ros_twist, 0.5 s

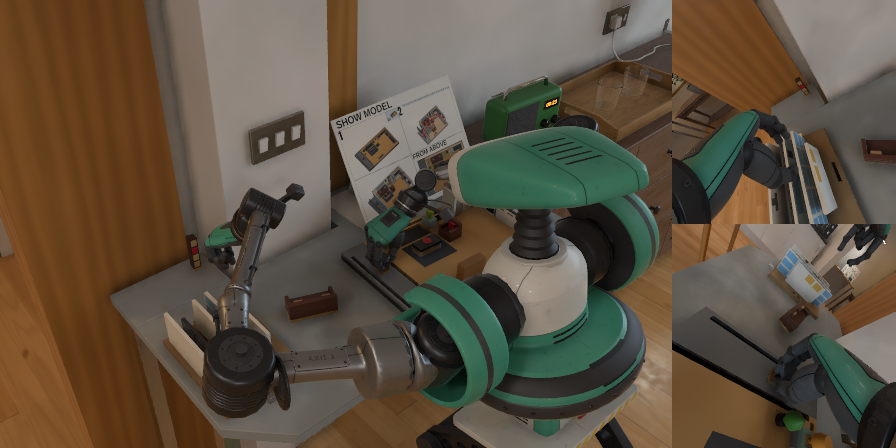R 493 -80 41, 7 6 -100, 9 99 6, 3, tips 17 36 124, 23 55 124, 6 51 124, -10 43 56, -22 42 51. L 524 279 204, 0 0 -100, -98 -18 0, 42, tips 15 -18 124, 24 -75 125, 6 -75 125, -10 -40 66, -21 -39 60. Base. Camera -405 777 1070, 63 -50 -59, -63 -77 -1

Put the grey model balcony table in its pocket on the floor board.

right_twist: {linear: {x: -0.007, y: -0.006, z: -0.007}, angular: {x: 0.07, y: -0.07, z: 0.00}}
right_gripper: {position: 0.000}
right_thumb: {thumb_x: -0.002, thumb_y: 0.000, thumb_z: 0.000}
right_index: {index_x: 0.000, index_y: 0.000, index_z: 0.000}
right_middle: {middle_x: 0.000, middle_y: 0.000, middle_z: 0.000}
right_ring: {ring_x: 0.000, ring_y: 0.000, ring_z: 0.000}
right_little: {little_x: 0.000, little_y: 0.000, little_z: 0.000}
left_twist: {linear: {x: 0.000, y: 0.000, z: 0.000}, angular: {x: 0.00, y: 0.00, z: 0.00}}
left_gripper: {position: 0.042}
left_thumb: {thumb_x: 0.000, thumb_y: 0.000, thumb_z: 0.000}
left_index: {index_x: 0.000, index_y: 0.000, index_z: 0.000}
left_middle: {middle_x: 0.000, middle_y: 0.000, middle_z: 0.000}
left_ring: {ring_x: 0.000, ring_y: 0.000, ring_z: 0.000}
left_little: {little_x: 0.000, little_y: 0.000, little_z: 0.000}
cmd_vel: {linear: {x: 0.000, y: 0.000}, angular: {z: 0.000}}
